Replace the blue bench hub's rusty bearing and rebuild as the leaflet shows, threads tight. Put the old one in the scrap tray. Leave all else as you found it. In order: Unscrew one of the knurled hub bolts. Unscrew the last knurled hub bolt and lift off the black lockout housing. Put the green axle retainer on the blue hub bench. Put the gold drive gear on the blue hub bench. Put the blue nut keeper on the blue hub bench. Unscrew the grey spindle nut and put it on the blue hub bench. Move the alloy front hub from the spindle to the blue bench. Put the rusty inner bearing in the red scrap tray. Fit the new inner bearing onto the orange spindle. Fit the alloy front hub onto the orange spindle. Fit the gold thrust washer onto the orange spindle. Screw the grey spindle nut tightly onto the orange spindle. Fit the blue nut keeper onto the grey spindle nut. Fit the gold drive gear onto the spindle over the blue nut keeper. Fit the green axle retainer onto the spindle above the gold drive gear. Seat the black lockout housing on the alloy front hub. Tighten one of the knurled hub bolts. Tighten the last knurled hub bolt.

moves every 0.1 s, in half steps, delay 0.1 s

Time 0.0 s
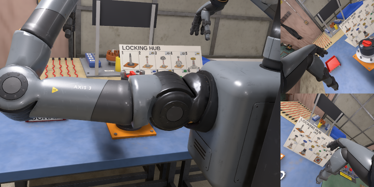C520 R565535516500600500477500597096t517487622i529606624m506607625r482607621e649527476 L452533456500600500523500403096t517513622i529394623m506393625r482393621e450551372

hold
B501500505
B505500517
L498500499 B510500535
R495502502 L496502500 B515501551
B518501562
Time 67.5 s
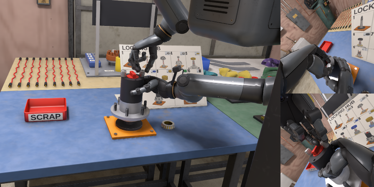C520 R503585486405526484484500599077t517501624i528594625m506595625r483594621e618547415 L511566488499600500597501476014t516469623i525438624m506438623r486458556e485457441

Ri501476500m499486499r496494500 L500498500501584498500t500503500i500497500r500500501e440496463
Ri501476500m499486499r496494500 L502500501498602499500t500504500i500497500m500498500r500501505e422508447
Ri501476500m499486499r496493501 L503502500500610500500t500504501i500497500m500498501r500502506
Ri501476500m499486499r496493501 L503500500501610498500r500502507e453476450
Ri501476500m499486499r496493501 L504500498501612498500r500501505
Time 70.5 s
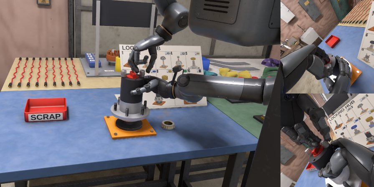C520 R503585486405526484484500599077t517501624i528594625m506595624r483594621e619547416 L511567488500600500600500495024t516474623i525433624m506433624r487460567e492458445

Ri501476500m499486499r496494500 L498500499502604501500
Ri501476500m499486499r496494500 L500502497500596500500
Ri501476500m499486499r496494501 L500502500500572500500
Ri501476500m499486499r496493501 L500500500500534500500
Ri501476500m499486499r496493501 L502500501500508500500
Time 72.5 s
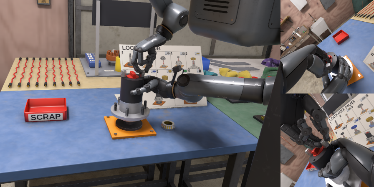C520 R503585486405526484484500599077t517501624i528594625m506595624r483594621e619547416 L511568489500600500590500543010t516466623i525439624m506440624r487460563e492465445

Ri501476500m499486499r496494500 L497500500500392500500t503480493i499510497m500511495r500500497
Ri501476500m499486499r496494501 L500500500500392500500t503482494i499509497m500510496
Ri501476500m499486499r496493501 L498500499500392500500t503484494i499508497m500509496r500500497
Ri501476500m499486499r496493501 L498500499503392500500t502485495i499507497m500508496r500499497e461530481
Ri501476500m499486499r496494500 L498500499502392501500t502486496i499507498m500507497
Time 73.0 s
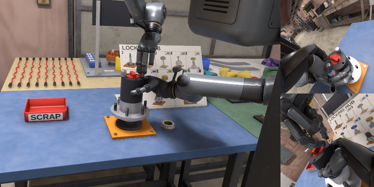C520 R503585486405526484484500599077t517501624i528594625m506595624r483594621e619547416 L511568489500600499508501600010t517467623i525439624m506441624r487460559e489480444

Ri501476500m499486499r496494500 L498500499500392500500t501485495
Ri501476500m499486499r496494500 L498500499501392498500t502484495i499508498m500508497r500499499
Ri501476500m499486499r496494500 L498500499501392498500
Ri501476500m499486499r496493501 L500500497500392500500t502485495r500499499e421492436
Ri501476500m499486499r496493501 L501500498500390500500i499507497
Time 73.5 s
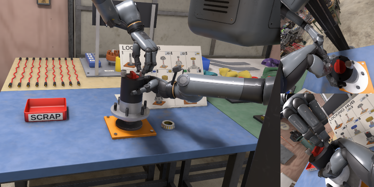C520 R503585486405526484484500599077t517501624i528594625m506595624r483594621e619547416 L511568488500600499418500557011t517467623i525439624m506441625r487458557e472484434

Ri501476500m499486499r496493501 L501500498502390501500t501486496m500507497r500499500
Ri501476500m499486499r496494500 L501500498502392501500
Ri501476500m499486499r496494500 L501500498503392500500
Ri501476500m499486499r496494500 L501500498503392500500t501485495m500508496
Ri501476500m499486499r496493501 L504500501502394501500
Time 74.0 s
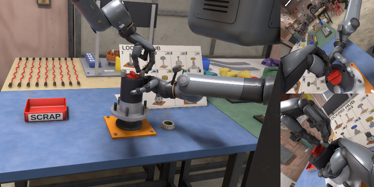C520 R503585486405526484483500599077t517501624i528594625m506595624r483594621e619547416 L511568488500600499409499458011t517467623i525439624m506441624r486457557e454479415

Ri501475500m499486499r496493501 L509500502500398500500
Ri501475500m499486499r496493501 L512498502501402496500t502483494i499508498e588354582
Ri501476500m499486499r496494500 L509498502503406497500t502481494e622372592
Ri501476500m499486500r496494500 L503498503502412501500t504480493m500509496e614416572
Ri501476500m499486500r496494500 L500498503500418503500e593454552
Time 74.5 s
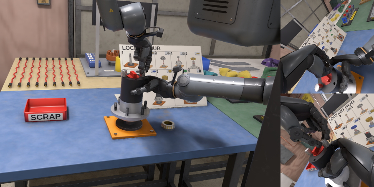C520 R503585486405526484484500599077t517501624i528594625m506595624r483594621e619547416 L512568488501600500480500402011t515468623i525440624m506441624r486457557e469448427

Ri501476500m499486500r496494500 L500498500499418502500t504482494i500506498m500508496
Ri501475500m499486499r496493501 L502498501499410502500t504483495m500508497
Rt504541495i501475500m499486499r496493501 L503500505500404500500t503484495i500506498m500507497e554506532
Ri501475500m499486499r496493501 L505500504502398501500e496546520
Ri501475500m499486499r496494500 L502500501499394502500t502484495i500505498m500506497e462582515
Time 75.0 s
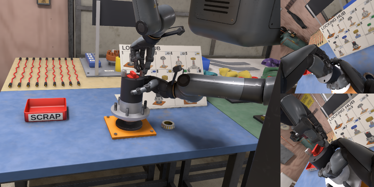C520 R503585486405526484483500599077t517501624i528594625m506595625r483594621e619547416 L511567489501600501561500421011t516468623i525440624m506441624r486457557e490441438

Ri501475500m499486499r496494500 L500500500497400500500t502485495e470582514
Ri501475500m499486499r496494500 L501500498498416499500i500504499
Ri501475500m499486499r496493501 L506500500498450499500
Ri501475500m499486499r496493501 Lt502484495i500506498
Ri501475500m499486499r496493501 L503500500500498500500
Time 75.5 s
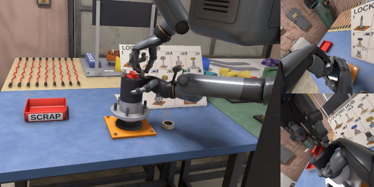C520 R503585486405526484483500599077t517501624i528594625m506595625r483594621e619547416 L511567488500600500598500479011t516468623i525439624m506441624r486457557e485457441

Ri501475500m499486499r496494500 L503500500500500500500t502489497i500504499m500505498
Ri501475500m499486499r496494500
Ri501475500m499486499r496494500 Lt501491498i500503499m500504499
Ri501475500m499486499r496493501 L500498500t500497499i500502499m500501499
Ri502475500m499486499r496493501 L497498500500502500500t500501500i500500499m500500499
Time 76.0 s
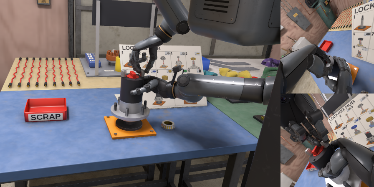C520 R503585486405526484483500599077t517501624i528594625m506595625r483594621e619547416 L511567488500600500598500480012t516468623i525439624m506441625r486457557e485457441

Ri502475500m499486499r496493501 L499492502500506500500t500501500i500499500m500499500
Ri502475500m499486499r496494500 L500486500500514500500t500501500i500498500m500498500
Ri502475500m499486499r496494500 L500488500500542500500t500502499i500497500m500497500
Ri502475500m499486499r496494500 L501496498500574500500t500504500i500496500m500496500e450492469
Ri502475500m499486499r496493501 L500500497500594500500m500494500r500502504e425506453
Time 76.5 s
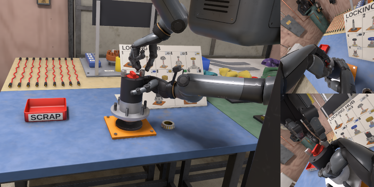C520 R503585486405526484483499599077t517501624i528594625m506595625r483594621e619547416 L511565489500600500593500464016t516470623i525437624m506439624r486457557e483454440

Ri502475500m499486499r496493501 L497502497501604498500r500501505
Ri502475500m499486499r496493501 L498500499501610498500i500498501r500501505e441482445
Ri502475500m499486499r496494500 L501500498500610500500r500501506e456476450
Ri502475500m499486499r496494500 L503500500500610500500
Ri502475500m499486499r496494500 L501500498498610499500r500501504
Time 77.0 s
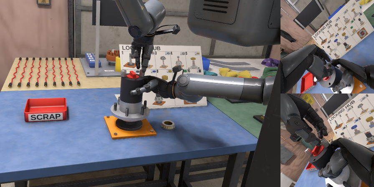C520 R503585486405526484483499599077t517501624i528594625m506595625r483594621e619547416 L511565489499600500513500401025t516474623i525432625m506433624r487459564e467452427

Ri502475500m499486499r496493501 L497502497498610499500
Ri502475500m499486499r496493501 L494502498498610499500
Ri502475500m499486499r496493501 L494502498498610499500
Ri502475500m499486499r496494500 L497500500498610499500e487560500
Ri502475500m499486499r496494500 L499500502500610497500
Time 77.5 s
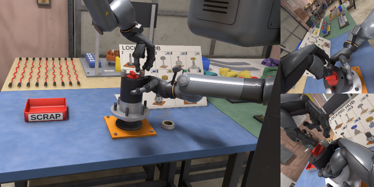C520 R503585486405526484484499599077t517501624i528594625m506595625r483594621e619547416 L511566488499600500420499439025t516474623i525432625m506433624r487460566e457460417

Ri502475500m499486499r496494500 L499500502498608499500e531544550
Ri502475500m499486499r496493501 L500500503498610499500
Ri502475500m499486499r496493501 L502498504500610500500
Ri502475500m499486499r496493501 L503500503500610500500
Ri502475500m499486499r496494500 L503500503497610500500
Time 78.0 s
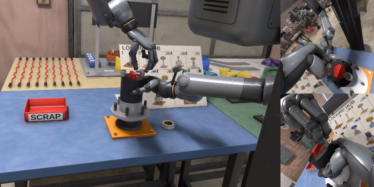C520 R503585486405526484484499599077t517501624i528594625m506595624r483594621e619547416 L510566488500600501408499538025t516474623i525432625m506433624r487460566e465471429

Ri502475500m499486499r496494500 L503500503497608500500e586516562
Ri502475500m499486499r496494500 L505500504500610500500
Ri502475500m499486499r496493501 L506500502502610501500e567506535
Ri502475500m499486499r496493501 L504500501500610503500
Ri502475500m499486499r496493501 L504500501499610502500
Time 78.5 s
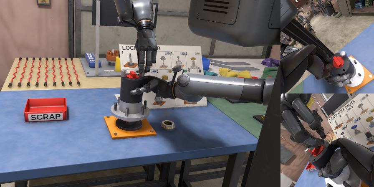C520 R503585486405526484483499599077t517501624i528594625m506595624r483594621e619547416 L510566489500600500476500597025t516474623i525432625m506433624r487460566e485475443

Ri502475500m499486499r496494500 L504502501499610502500
Ri502475500m499486499r496494500 L504502501500610500500
Ri502475500m499486499r496494500 L503500500500608500500e506462500
Ri502475500m499486499r496493501 L501500498502608501500
Ri502475500m499486499r496493501 L503502500502608501500
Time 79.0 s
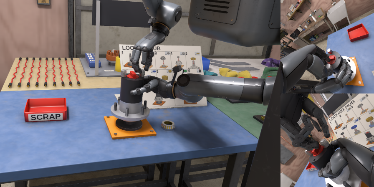C520 R503585486405526484483500599077t517501624i528594625m506595624r483594621e619547416 L510567489501600500572500569025t516474623i525432625m506433624r487460566e494467446

Ri502475500m499486499r496493501 L501502498499608502500e486458488
Ri502475500m499486499r496494500 L503500500499608502500
Ri502475500m499486499r496494500 L502500501502608501500
Ri502475500m499486499r496494500 L500500500502608501500
Ri502475500m499486499r496493501 L501502498500600500500
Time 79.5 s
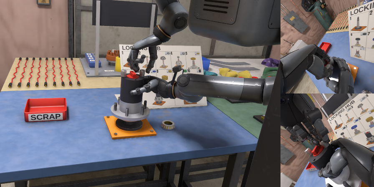C520 R503585486405526484484499599077t517501624i528594625m506595624r483594621e619547416 L511567489500600500593500463025t516474623i525432625m506433624r487460566e491453443

Ri502475500m499486499r496493501 L500502497500584500500
Ri502475500m499486499r496493501 L500500497500550500500
Ri502475500m499486499r496494500
Ri502475500m499486499r496494500
Ri502475500m499486499r496494500
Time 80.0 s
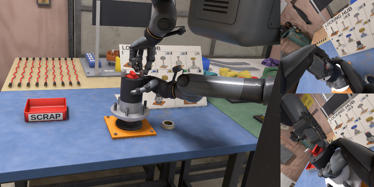C520 R503585486405526484484499599077t517501624i528594625m506595624r483594621e619547416 L511567488500600499562500422025t516474623i525432625m506433624r487460566e488446439

Ri502475500m499486499r496493501 L502500501t501497500i500504500m500502500
Ri502475500m499486499r496493501 L502500501t501495500i499506500m500505500
Ri502475500m499486499r496493501 L502500501501498498500
Ri502475500m499486499r496494500 L502500501501492498500t500496500i500505500m500505500
Ri502475500m499486499r496494500 L500500500500482500500t500501500i500501500m500499500
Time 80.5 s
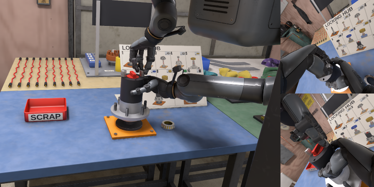C520 R503585486405526484484499599077t517501624i528594625m506595624r483594621e619547416 L511567488500600500563500422017t517470623i525437625m506436624r487460566e488446439

Ri502475500m499486499r496494500 L502500501500456500500t501491497i500505498m500503498r500500499
Ri502475500m499486499r496493501 L500500503500428500500t502480493i499510496m500508496r500500497
Ri502475500m499486499r496493501 L499500502500406500500t503477492i499511496m500510496
Rt503541495i502475500m499486499r496493501 L499498502500396500500t504474490i499513495m500510496r500500497
Ri502475500m499486499r496494500 L500498500499392502500t505472488i499514494m500511495r500500497
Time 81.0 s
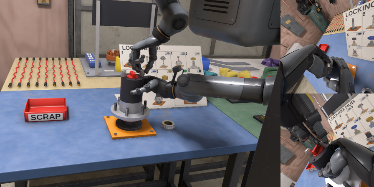C520 R503585486405526484483500599077t517501624i528594625m506595624r483594621e619547416 L511568489500600500597500474011t516467623i525440624m506440623r487460564e490453442

Ri502475500m499486499r495494500 L497498500498390499500t505472488
Ri502475500m499486499r495494500 L497498500500390500500t504474489i499514495m500511495r500500497
Ri502475500m499486499r496493501 L498498499500392500500t504475490i499513495m500510495r500500497
Ri502475500m499486500r496493501 L500500500500392500500t504477491i499512496m500509496
Ri502475500m499486500r496493501 L498500499500392500500t503480492i499511496m500508496r500499498
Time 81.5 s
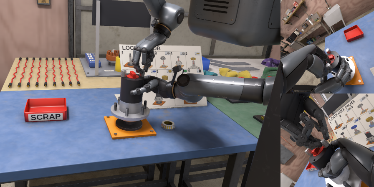C520 R503585486405526484484500599077t517501624i528594625m506595624r483594621e619547415 L511567489500600500578500563010t516467623i525440624m506440623r487460560e492470446

Ri502475500m499486499r495494500 L498500499501392498500t503482493i499510496r500499498
Ri502475500m499486499r495494500 L498500499501392498500t503483494m500507497
Ri502475500m499486499r495494500 L500500497500392500500i499509497r500499499
Ri502475500m499486499r496493501 L498500499500392500500
Ri502476500m499486499r496493501 L500500500502392501500t503482494i499510497r500499499e434506460
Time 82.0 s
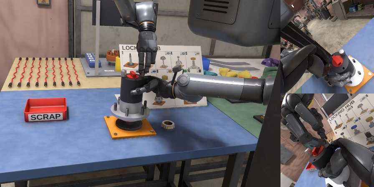C520 R503585486405526484484500599077t517501624i528594625m506595625r483594621e619547416 L511567489500600499475501597011t516467623i525440624m506440623r487458557e485482442

Ri502475500m499486499r496493501 L500500500502392501500t503481493i499511496
Ri502475500m499486499r495494500 L498500499501390498500m500508496
Ri502475500m499486499r495494500 L498500499501390498500
Ri502475500m499486499r495494500 L500500500500392500500
Rt504541495i502475500m499486499r496493501 L500500500502392501500t503480493m500509496
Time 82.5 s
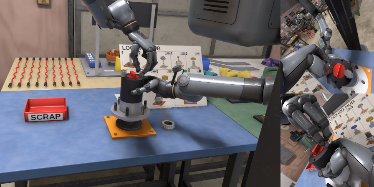C520 R503585486405526484483500599077t517501624i528594625m506595624r483594621e619547416 L511568488500600499404500527010t517467622i525440624m506439623r486457556e465483427

Ri502475500m499486499r496493501 L500500500502390501500
Ri502475500m499486499r496493501 L502500501502392501500e463454448
Ri502475500m499486499r495494500 L502500501502394501500
Ri502475500m499486499r495494500 L506500502502396501500
Ri502475500m499486499r495494500 L510498503501400498500
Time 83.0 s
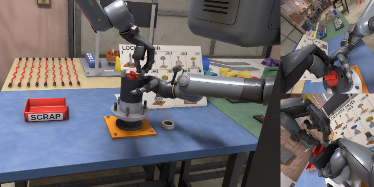C520 R503585486405526484483500599077t517501624i528594625m506595624r483594621e619548416 L511567488500600499427499431010t517467623i525440624m506440623r486457556e453472413

Ri502475500m499486499r496493501 L509498502501404498500e613358592
Ri502475500m499486500r496493501 L503498503502410501500e619398579
Ri502475500m499486500r496493501 L497496503500418503500e599440557
Ri502475500m499486499r495494500 L499496502500422503500t505480493i499508497m500507497
Ri502475500m499485499r495494500 L499496502500418503500
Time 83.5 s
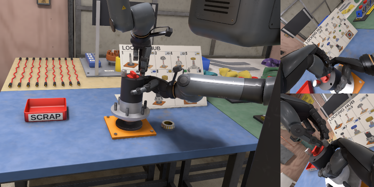C520 R503585486405526484483500599077t517501624i528594625m506595625r483594621e619548416 L512567488501600499504499400010t516468623i525441624m506440623r486457556e477443431

Ri502475500m499485499r495494500 L500496503502412501500e571488534
Ri502475500m499486499r495493501 L503494505502404501500e523520522
Ri502475500m499486499r496493501 L503494503499396502500t504481493e479556516
Ri502475500m499486499r496493501 L500494500499398502500e461578512
Ri502475500m499486499r495494500 L500492500499406502500
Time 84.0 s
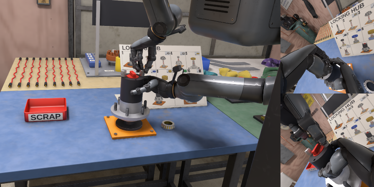C520 R503585486405526484483500599077t517501624i528594625m506595625r483594621e619547416 L511567489500600500581500441011t517468623i525441624m506440623r486457556e487446439

Ri502475500m499486499r495494500 L503492500498428499500
Rt503541495i502475500m499486499r495494500 L506494500500464500500
Ri502475500m499486499r496493501
Ri502475500m499486499r496493501 L501492498500500500500
Ri502475500m499486499r496493501 L501492498
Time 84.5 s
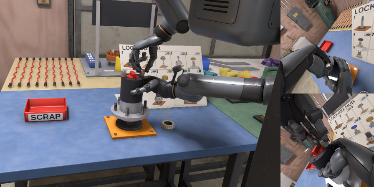C520 R503585486405526484483500599077t517501624i528594625m506595624r483594621e619547416 L511567489500600500598500480011t517467623i525440624m506440623r486457556e486456441

Ri502475500m499486499r495494500 Lt502482494
Ri502475499m499486499r495494500 L503494500
Ri502475499m499486499r495494500 L503498500
Ri502475500m499486499r495493501 L501500498
Ri502476500m499486499r496493501 Lt502483494
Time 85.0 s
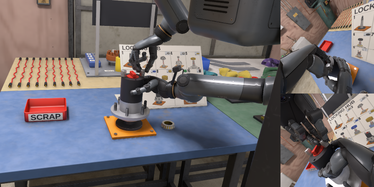C520 R503585486405526484484500599077t517501624i528594624m506595624r483594621e619547416 L511567489500600500598500480011t517467623i525440624m506440623r486457556e486456442

Ri502476500m499486499r496493501 Li499508497
Ri502475500m499486499r495493501
Ri502475500m499486499r495494500
Ri502475500m499486499r495494500 L498500499t502487496i500506498m500505498
Ri502475500m499486499r495494500 L497502497t500496499i500502499m500502499
Ri502475500m499486499r495493501 L495504496500502500500t500501500i500499500m500499500
Ri502475500m499486499r495493501 L495498496500506500500t500501500i500498500m500498500
Ri502475500m499486499r495493501 L495492496500516500500t500501499i500498500m500497500
Ri502475500m499486499r495493500 L497494497500546500500t500501499i500497500m500497500e471488481
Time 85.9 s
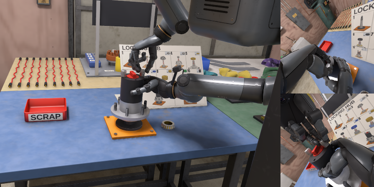C520 R503585486405526484484500599077t517501624i528594624m506595624r483594621e619547416 L511567488500600500597500478014t517470623i525439624m506439623r486457556e486456441

Ri502475500m499486499r495494500 L497496497500576500500t500502499i500496500m500497500e434508463
Ri502475500m499486499r495494500 L500498497500596500500t500502500i500497500e423506451
Ri502475500m499486499r495493501 L500502497500606500500t500502500e418508439
Ri502475500m499486499r495493501 L501502498500610500500i500499500m500499500r500500501e429498438
Ri502475500m499486499r495493501 L501500498501612498500t500501501i500498501m500498501r500501505e448484443
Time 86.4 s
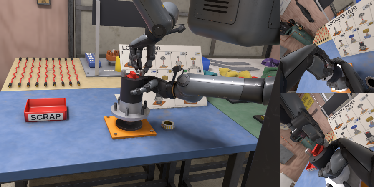C520 R503585486405526484484500599077t517501624i528594624m506595624r483594621e619547416 L510566488500600499559500419021t517473623i525435624m506436623r486457556e470456431

Ri502475500m499486499r495493501 L501500498501612498500m500498501r500501506
Ri502475500m499486499r495493501 L500500497500612500500m500498501r500501505
Ri502475500m499486499r495494500 L498500496498612499500r500501505
Ri502475500m499486499r495494500 L495502496498610499500r500501505
Ri502475500m499486499r495494500 L494502498500610500500
